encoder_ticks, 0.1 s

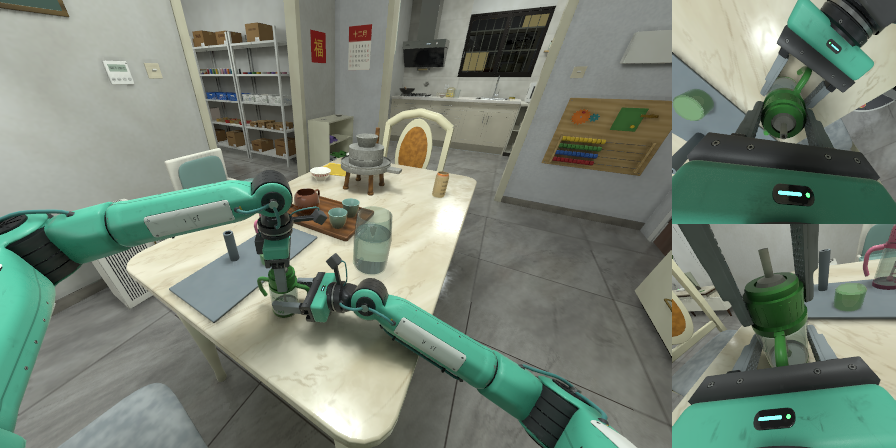R joints 50 16 -64 101 -104 31 -23, 541 189 811, 13 97 -21, 99 -14 0, 65. L joints 95 44 -85 110 -85 97 -9, 542 189 869, 1 1 -100, -97 -26 -1, 59. Torso joints 450. Base. Camera 144 13 1264, 85 11 -52, 13 -99 0
2612,2231,1320,3194,865,2404,1787,65,3127,2548,1077,3296,1083,3151,1945,59,450,0,0,2048

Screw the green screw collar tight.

2612,2230,1319,3193,868,2404,1784,55,3117,2547,1090,3297,1074,3159,1645,51,450,0,0,2048
